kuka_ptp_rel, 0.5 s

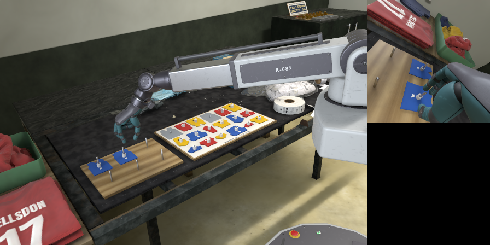R joints -6 81 199 26 -52 -46, 786 158 95, -1 -1 -100, 75 66 -1, 27, tips 15 26 122, 24 68 123, 6 69 122, -8 32 78, -18 32 70. Torso joints 649. Base. Camera 84 985 662, 43 -79 -44, -89 -45 -8

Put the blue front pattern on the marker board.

PTP_REL {A1 -6.34, A2 0.45, A3 82.0, A4 -4.04, A5 2.25, A6 8.20}
GRIP(27.3)
